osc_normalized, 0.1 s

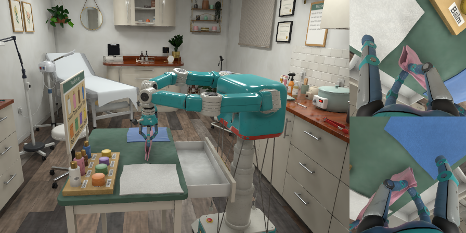R 573 -43 941, 0 0 -100, -99 15 0, 3, tips 0 -8 121, 75 0 122, 0 8 120, -76 0 121. L 609 164 941, 0 -1 -100, 99 -15 0, 2, tips 0 9 121, 85 0 118, 0 -7 119, -76 0 122. Base. Camera 783 1386 1426, -23 -93 -29, -97 23 2

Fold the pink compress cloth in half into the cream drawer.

[-0.003, 0.002, 0.014, 0.000, 0.000, 0.000, 1.00, 0.000, 0.000, 0.000, 0.000, 0.000, 0.000, 0.000, 0.000, 0.000, 0.000, 0.000, 0.000, 0.006, -0.001, 0.015, 0.000, 0.000, 0.000, 1.00, 0.000, 0.000, 0.000, 0.000, 0.000, 0.000, 0.000, 0.000, 0.000, 0.000, 0.000, 0.000, 0.000, 0.000, 0.000]
